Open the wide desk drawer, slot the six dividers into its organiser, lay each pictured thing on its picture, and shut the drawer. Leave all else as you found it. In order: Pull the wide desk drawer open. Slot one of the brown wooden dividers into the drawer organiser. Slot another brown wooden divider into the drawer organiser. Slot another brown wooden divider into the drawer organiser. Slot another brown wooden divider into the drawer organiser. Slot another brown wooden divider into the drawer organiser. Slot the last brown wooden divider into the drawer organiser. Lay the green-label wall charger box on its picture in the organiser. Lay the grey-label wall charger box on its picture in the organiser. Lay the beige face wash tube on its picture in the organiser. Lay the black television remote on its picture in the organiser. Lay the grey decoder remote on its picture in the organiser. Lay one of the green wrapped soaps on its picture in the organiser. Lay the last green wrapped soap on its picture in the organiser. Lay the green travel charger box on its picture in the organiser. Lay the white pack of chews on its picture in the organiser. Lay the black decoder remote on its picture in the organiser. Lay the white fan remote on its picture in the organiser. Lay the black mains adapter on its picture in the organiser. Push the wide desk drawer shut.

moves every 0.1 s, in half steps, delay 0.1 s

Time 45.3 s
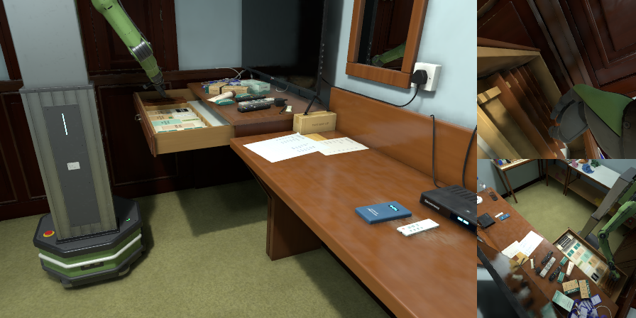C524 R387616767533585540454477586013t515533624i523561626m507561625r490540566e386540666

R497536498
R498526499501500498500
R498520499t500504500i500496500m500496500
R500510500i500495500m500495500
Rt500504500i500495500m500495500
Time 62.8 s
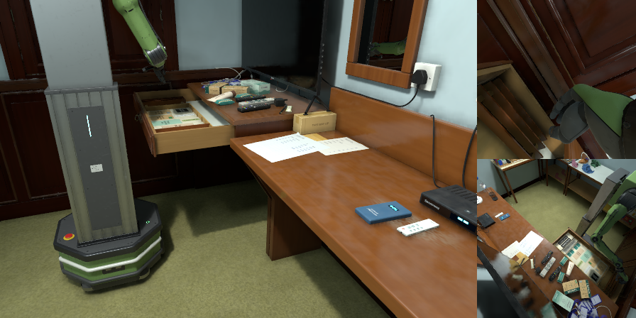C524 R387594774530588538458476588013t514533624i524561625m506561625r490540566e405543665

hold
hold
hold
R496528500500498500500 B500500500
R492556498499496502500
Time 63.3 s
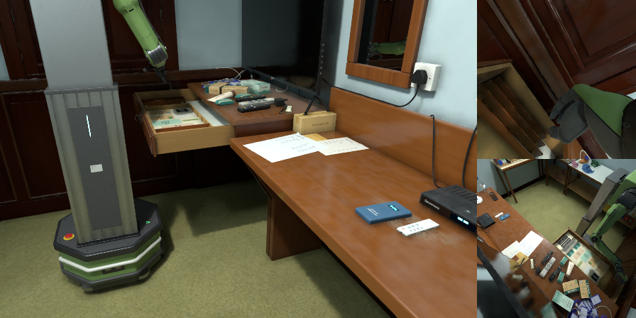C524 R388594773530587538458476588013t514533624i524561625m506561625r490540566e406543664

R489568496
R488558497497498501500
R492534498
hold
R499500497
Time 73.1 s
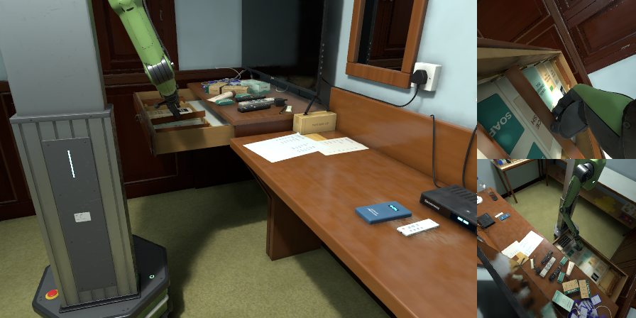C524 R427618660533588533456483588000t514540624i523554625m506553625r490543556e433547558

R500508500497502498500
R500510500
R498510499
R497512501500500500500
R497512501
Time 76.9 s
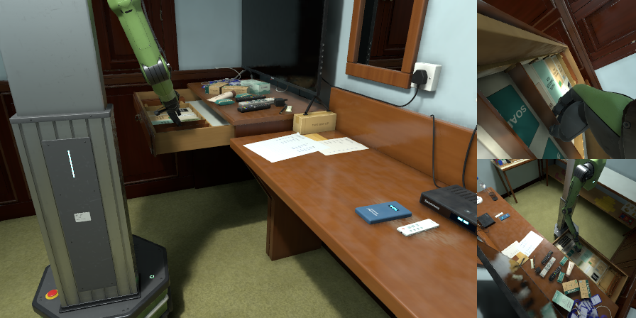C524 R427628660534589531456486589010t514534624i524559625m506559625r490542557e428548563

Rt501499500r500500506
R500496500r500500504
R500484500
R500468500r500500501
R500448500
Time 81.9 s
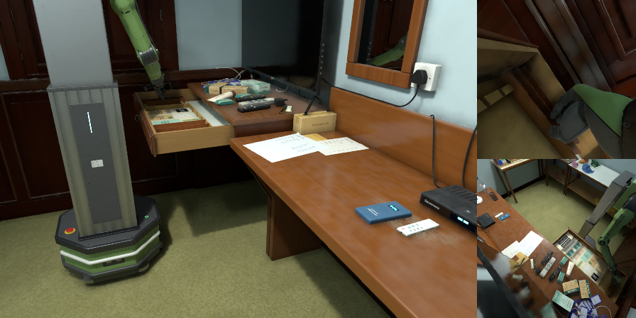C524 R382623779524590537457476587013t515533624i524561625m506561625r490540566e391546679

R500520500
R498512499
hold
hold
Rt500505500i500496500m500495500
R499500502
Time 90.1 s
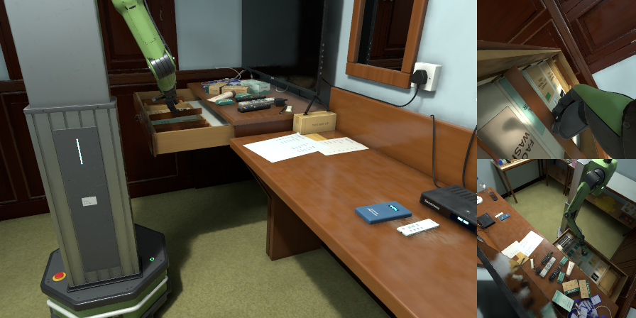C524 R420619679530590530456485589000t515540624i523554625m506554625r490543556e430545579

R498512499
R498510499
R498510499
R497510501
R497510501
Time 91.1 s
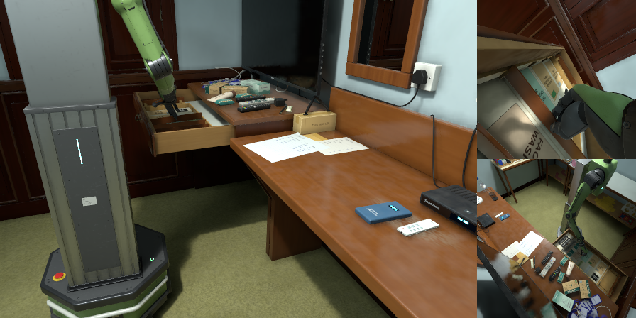C524 R420625678530591529457485589000t515540624i523554625m506554625r490543556e427546581

R500510500
R502510501
R500512500
R500508500
hold
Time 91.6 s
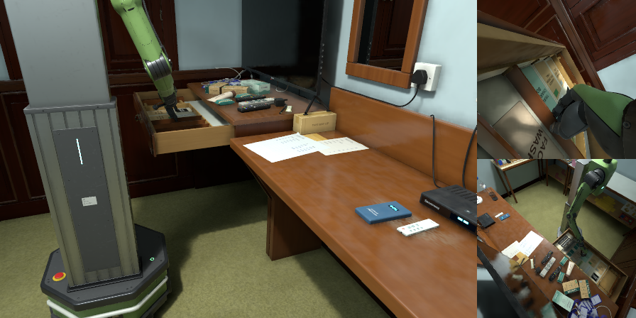C524 R420628679530591530457485589000t514540624i523554625m507554625r490543556e425547583

hold
Ri499493497
R501504498t501507498i500497499m500497499
Rt500499500i500501500m500501500
Rt500498500i499502500m500502500
Rt500497500i499503500m500503500
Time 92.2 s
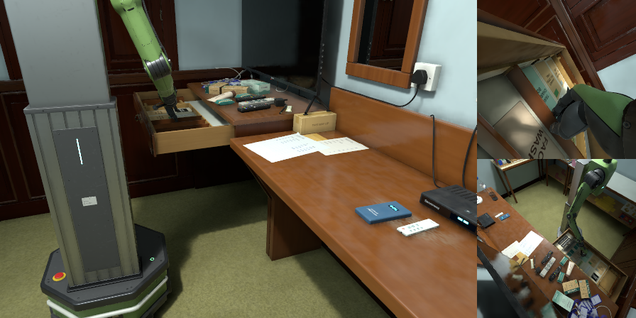C524 R420628679530591530457485589001t514539624i524555625m507554626r490543556e425547583

Rt500497500i500503500m500504500
Rt500497500i500503500
Ri500503500m500504500r500498504
Rt501498500i500502500r500499505
Rr500499505
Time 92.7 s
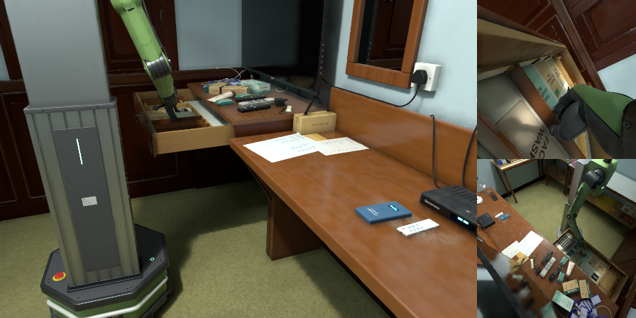C524 R420628678530591529457485589010t514535624i523559625m507559626r490542557e425547583

Ri501501500r500499506
R500486500r500499505
R500462500
R501440503r500500502
R502422508501502498500
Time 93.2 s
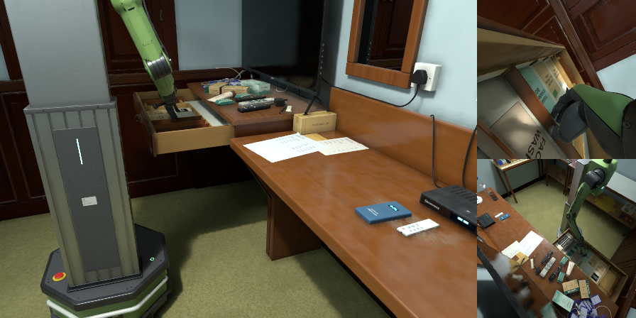C524 R420623679530591530457485589012t515534624i524561625m507561626r490541565e429546580

R512426530504506500500
R525444561509510505500
R531464574512512507500
R528478563509510508500
R519488539507508504500
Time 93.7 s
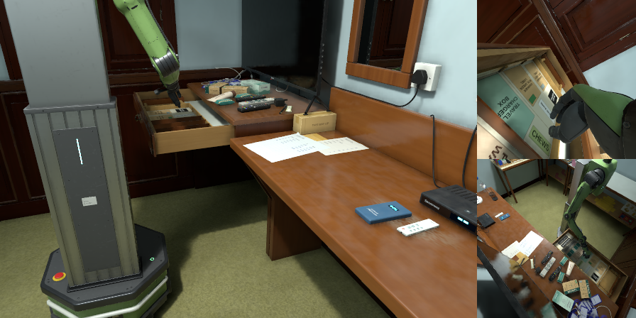C524 R424609689530590532463480591013t515534624i524561625m507561626r490541566e433543585

R509494517
R502498504
R502500501500500500500
hold
B503500500
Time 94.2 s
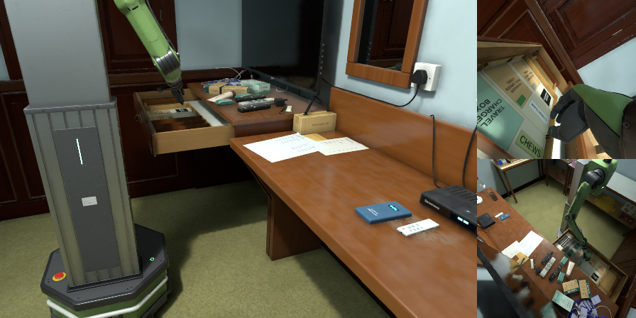C524 R426608694529590534466476591013t515534624i524561625m507561626r490541566e433543589

B511500502
B522500504
B533500506
B542500508
B551501510
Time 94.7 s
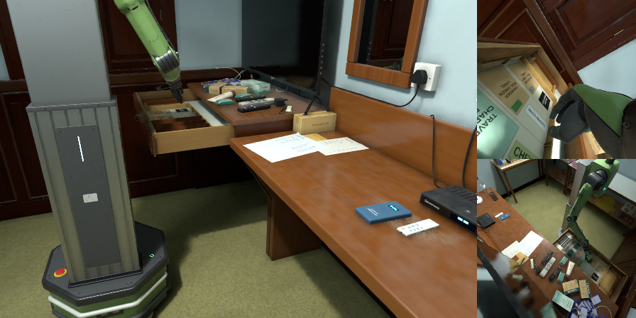C524 R423607702528590534466476591013t515534624i524561625m507561626r490541566e431543597

B559501512
R497500501 B565501511
B568501510
B570501512
B569501512
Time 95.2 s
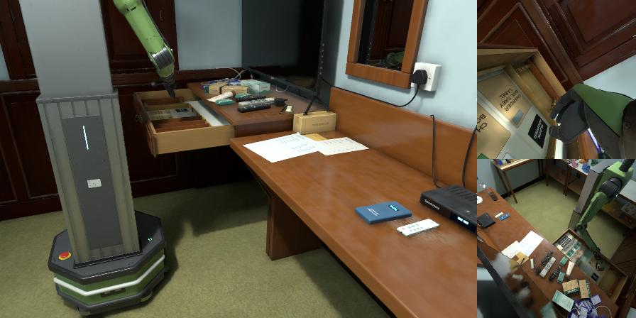C524 R407608734527590535462476589013t515534624i524561625m507561626r490541566e419543629

B568501512
B565501511
B560501510
B553500508
B544500507
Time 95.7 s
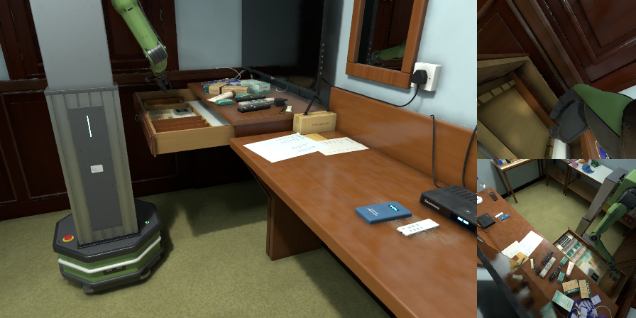C524 R386608771526590536458477588013t515534624i524561625m507561626r490541566e402543669

B535500506
B524500506
B513500502
hold
hold
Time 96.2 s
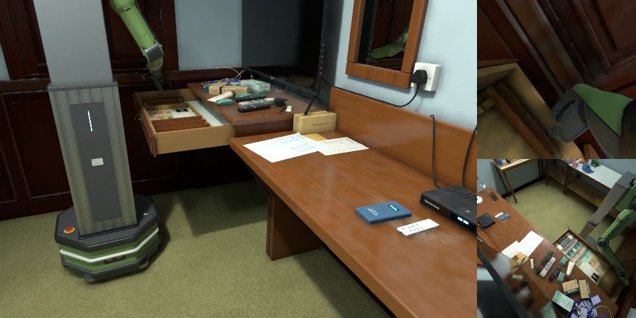C524 R379608785525590536457477587013t515534624i524561625m507561626r490541566e397543681

hold
hold
hold
R501526503
R502550501499500502500
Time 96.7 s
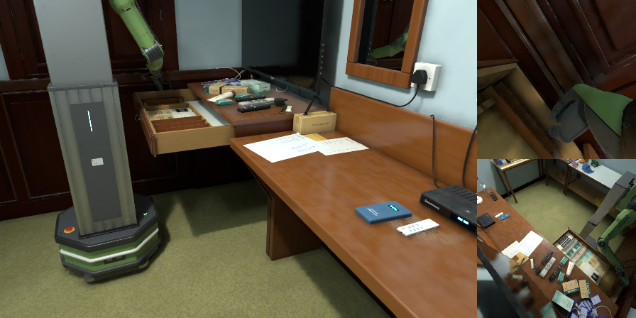C524 R379608784525590537457476587013t515534624i524561625m507561626r490541566e397543681

R502564501
R502564504
R501554503
R499538502
R500526500502500501500
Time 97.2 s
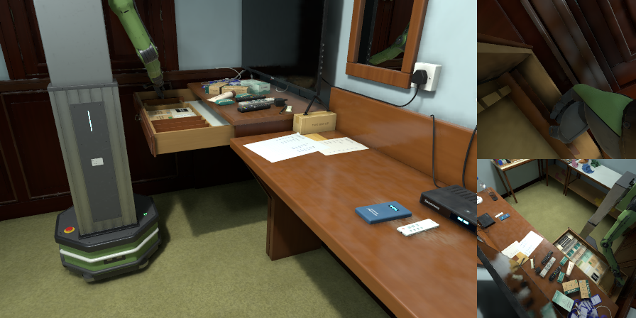C524 R379622785524590536457477587013t515534624i524561625m507561626r490541566e389545686

R501520498
R500512500500500500500
hold
hold
Rt500503500i500497500m500495499
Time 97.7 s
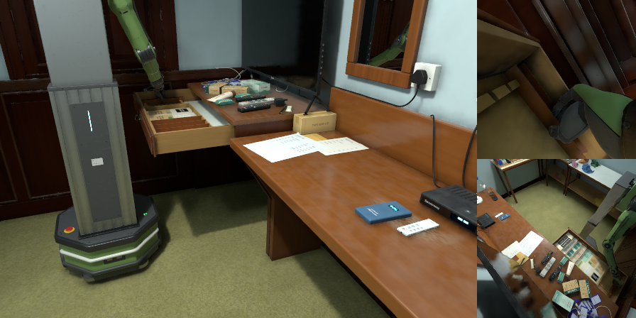C524 R379627785524590537457476587013t515534624i524561625m507561626r490541566e386545689

Rt500504500i500496500m500494499
Ri500496500m500495500
R499500502t500503500i500496500m500496500
Rt500503500i500496500m500495500
Rt500503500i500495500m499495500
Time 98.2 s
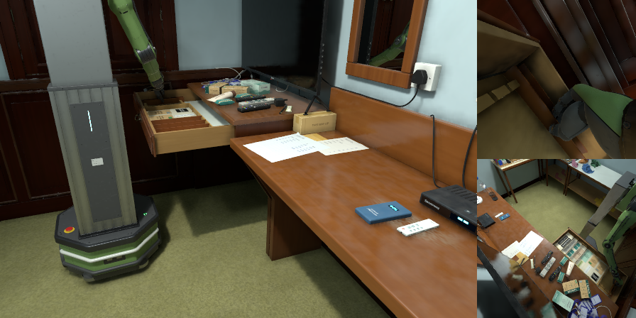C524 R379627785524590537457476587003t515537624i524556625m507555625r490541566e386545689

Rt500499500m499499500
Rt501506498i499498499m499497498r500500499
Rt501513495i498496497m500494496r500500497
Rt502518493i498494496m500492495
Rt502516494i498493497r500500497
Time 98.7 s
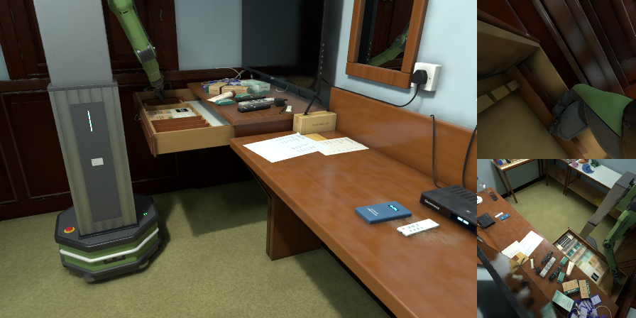C524 R379627785524590537457476587000t515538624i524554625m506553625r490541565e386545689

Rr500500497
Rr500500497
Rr500500497
hold
R501498498r500501497
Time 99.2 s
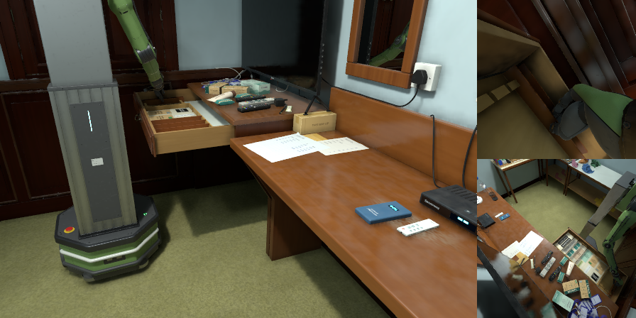C524 R379627785524590537457476587000t515539624i523554625m507553625r490541560e386545689

R504498493
R507498483499500502500
R509498480r500501498
R509496480
R504482489
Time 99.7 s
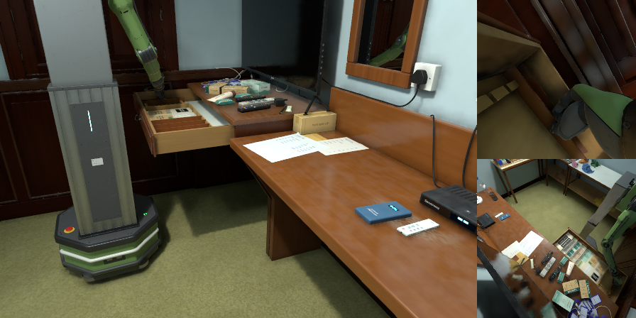C524 R381627782523590536457476587000t515539624i523554625m507553625r490542556e388545686

R500466496
R501448498
R501432498
R500416500
R498404503503500499500
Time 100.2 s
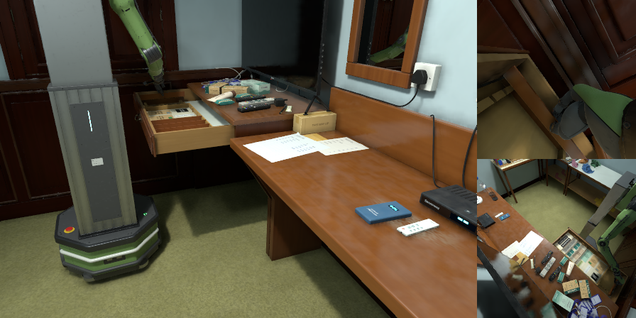C524 R381612781523590536457476587000t515540624i523554625m507553625r490542556e398543679

R493396512504502498500
R490394517505502496500
R488408516
R489434510502502497500
R494464506
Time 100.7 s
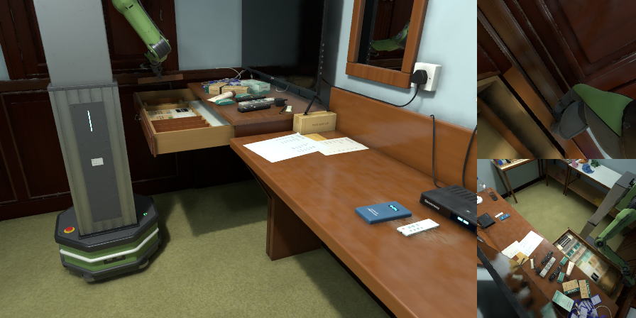C524 R379588784526588539458475587000t515540624i523554625m507553625r490542556e408537679

hold
hold
Rt500514494r500501500
hold
hold
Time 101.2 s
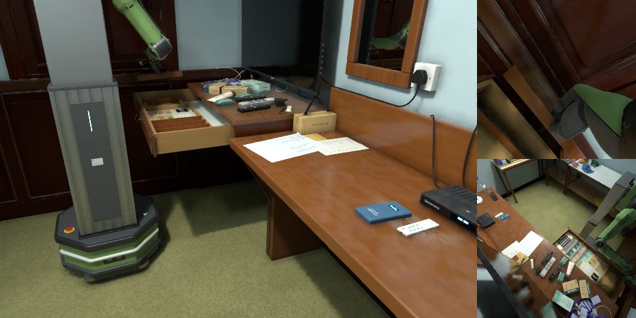C524 R379586785527588539458475587000t515539623i523554625m507553625r490543556e408537680

B495500499
B486500499
B474500497
B463500496
B452500495
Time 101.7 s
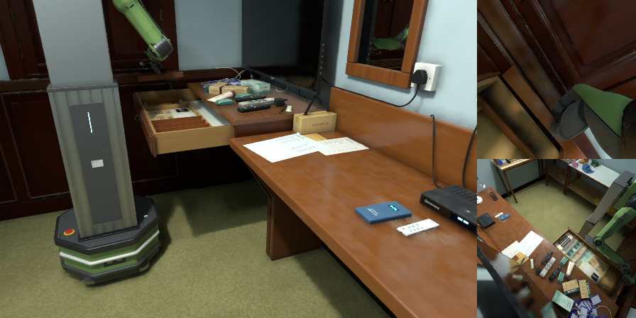C524 R382587779527588538458475587000t515539623i523554625m507553625r490543556e410537675

B444500494
B437500493
B433501493
B431501493
B432500494
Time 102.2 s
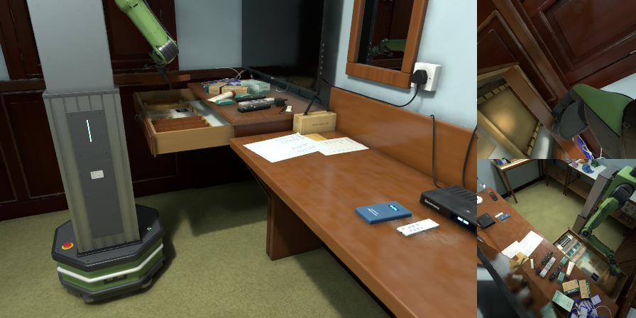C524 R400587744528588538461475588000t515539623i523554625m507553625r490543556e425537638

B434500496
B438500494
B445500494
B453500495
B463500496
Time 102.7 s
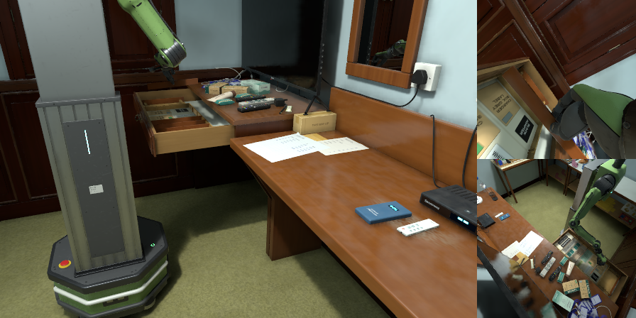C524 R412586717528588538462474589000t515539623i523554625m507553625r490543556e435537613

B474500497
B485500498
hold
hold
hold
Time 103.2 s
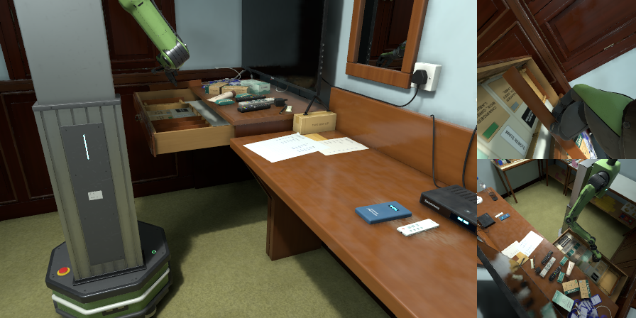C524 R417586707529588537463474589000t515539623i523554625m507553625r490543556e440537601

hold
hold
hold
hold
hold
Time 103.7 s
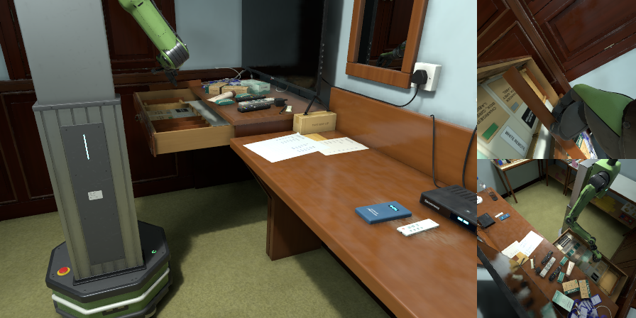C524 R417586707529588537463475589000t515539623i523554625m507553625r490543556e440537601

R492526493495498497500
R484556484490496494500
R474582478486494492500
R468594476485492494500
R474594480490494497500
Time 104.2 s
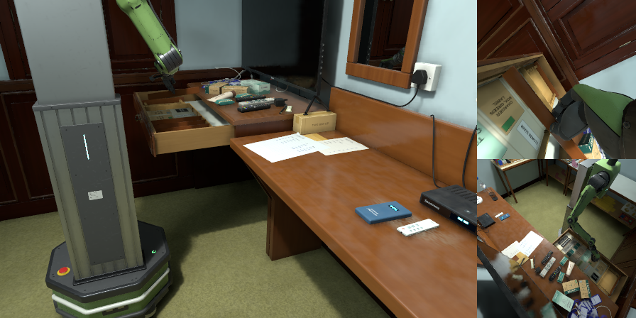C524 R413599704532589532459483590000t515539623i523554625m507553625r490543556e434541600

R488584488495496501500
R498568496
R499554497499500502500
R498530499501500503500
hold
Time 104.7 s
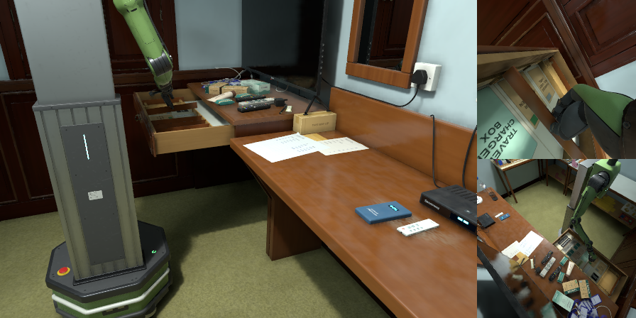C524 R411618702530591529457486589000t515539623i523554625m507553625r490543556e423546602

R500500500
hold
hold
Rt501514495i499494498m498491496
hold
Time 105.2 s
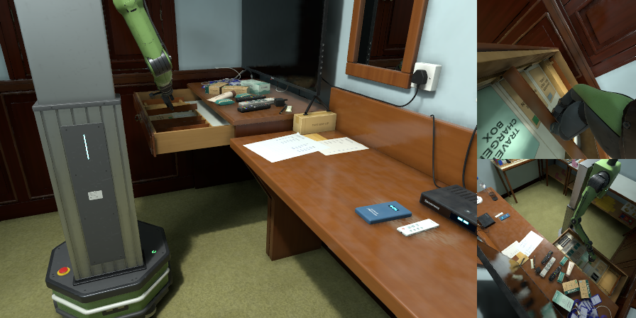C524 R411618702530591529457485589000t515539623i523554625m507553625r490543556e422546602

hold
R502502501
R502506501m500493497
R501508503
R499510502
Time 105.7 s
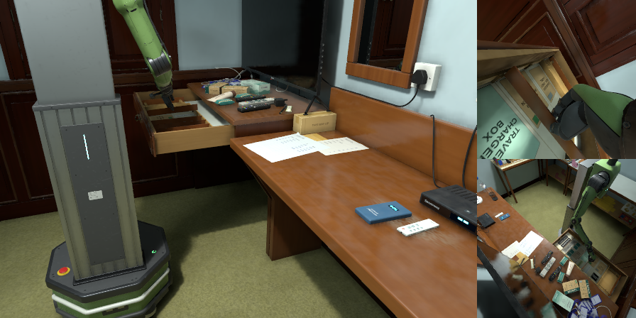C524 R411619702530591529457485589000t515539624i524554625m506553625r490543556e422546603

R497510501
R497512498
R497512498
R498512499
R500512500500500500500
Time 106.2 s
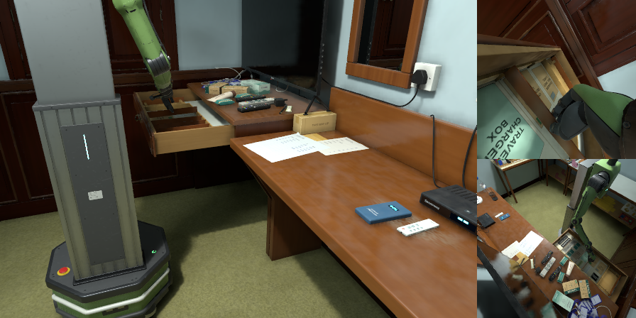C524 R411622702530591529457486589000t515539624i524554625m506553625r490543556e420546604

R500510500
R500510500m499492496
R500510500
R500512500
R502512501
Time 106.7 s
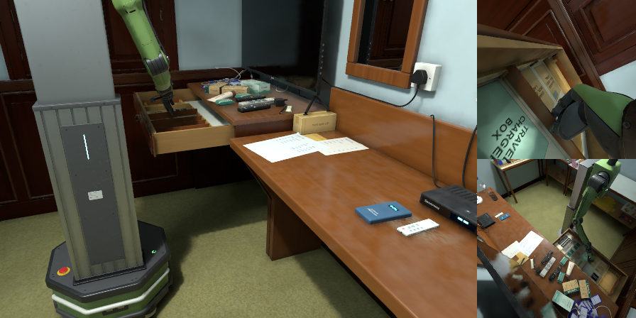C524 R411625702529591529457485589000t515539624i524554625m506553625r490543556e419547605

R502512501
R502510501
R501510498498500499500
R500508500
hold
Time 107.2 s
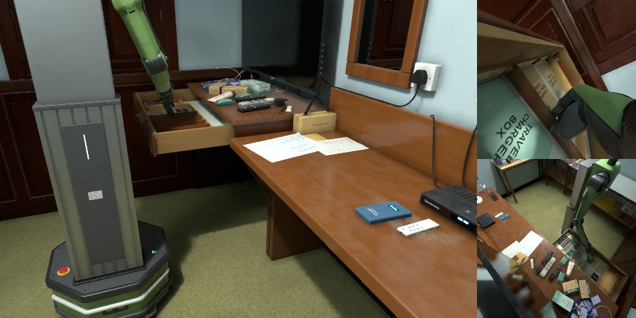C524 R411628702530591529456486589000t514539624i524553625m506553625r490543556e417547607

hold
R500500500
hold
hold
hold
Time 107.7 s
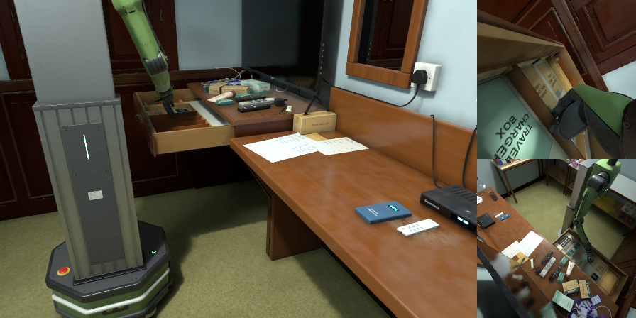C524 R411628702530591529456486589000t514539624i524553625m506553625r490543556e417547607

Rt500511496i499495498m500494496
Rt500504499i500498499m500497499
Rt500499500i500501500m500501500
Rt500498500i500502500m500502500
Rt500497500i500503500m500503500
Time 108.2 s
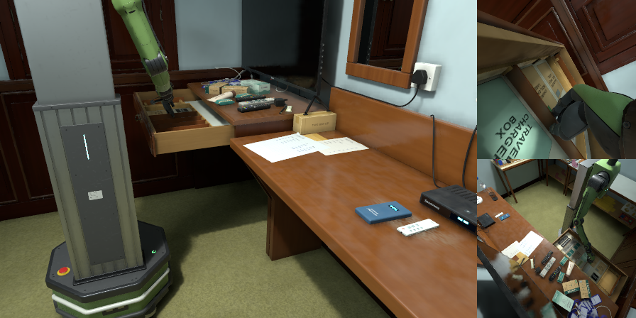C524 R411628702530591529456486589002t514537624i524555625m506554625r490543556e417547607

Rt500496500i500504500m500504500
Rt500497500i500504500m500505500r500499501
Ri500503500m500504500r500498505
R500498500i500502500r500497506
R500482500t501500500r500498506
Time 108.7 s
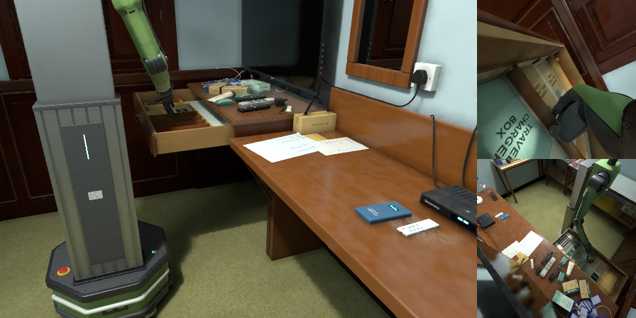C524 R411628702530591529456486589011t514534624i524560625m506560625r490541560e417547607

R501464498m500501500r500499505
R502438501503500499500t501499501r500500504
R502424501504500500500
R500434504515496506500
R501458505524492514500
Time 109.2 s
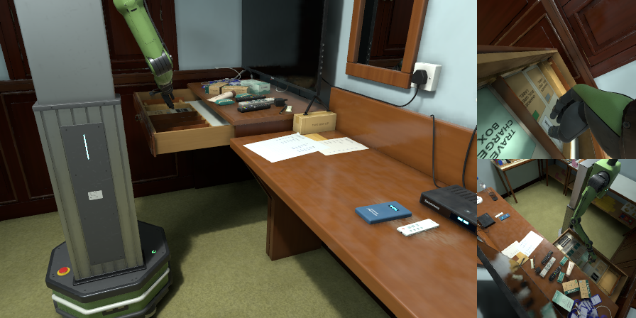C524 R411613703528590533456481588013t515533625i524560625m506561625r490540566e425545601

R501478503530488520500
R501486498531488523500
R500490496525490521500
R501492494519492516500
R500496496511494509500
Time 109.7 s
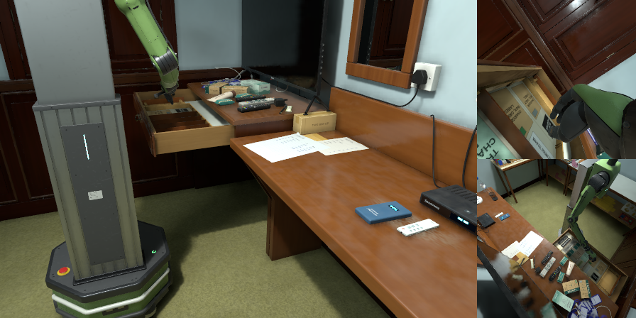C524 R410609703510584554454456577013t515533625i524560625m506561625r490540566e430544597

hold
R499500502500500500500
hold
hold
hold
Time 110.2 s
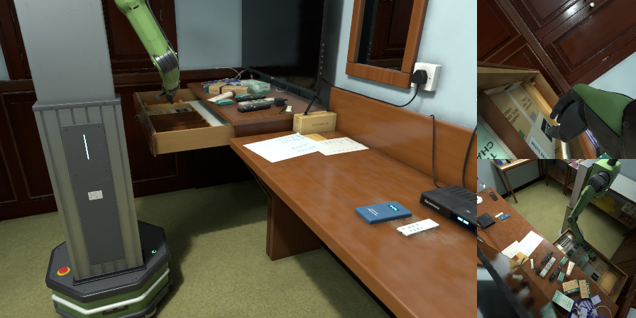C524 R410608703508582556454453575013t515533625i524560625m506561625r490540566e430543597

B505500500
B513500500
B525500500
B535500501
B545500501
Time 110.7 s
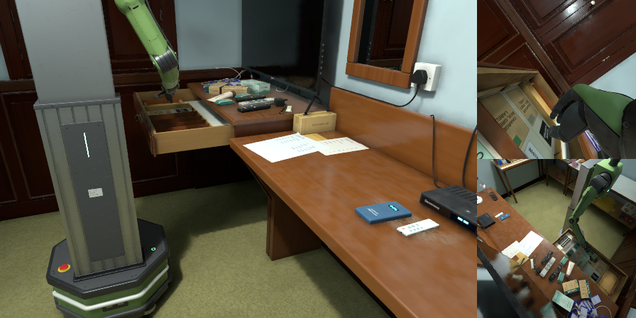C524 R407608711508582557454452575013t515533625i524560625m506561625r490540566e427543605

R499502502 B553500501
B560500501
B564500501
B568500501
B570500501
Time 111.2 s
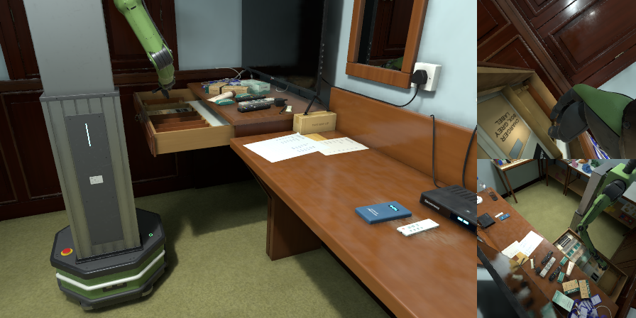C524 R398608737507582556454453575013t515533625i524560625m506561625r490540566e419543628

B571500501
B568500501
B565500501
B560500501
B554500501
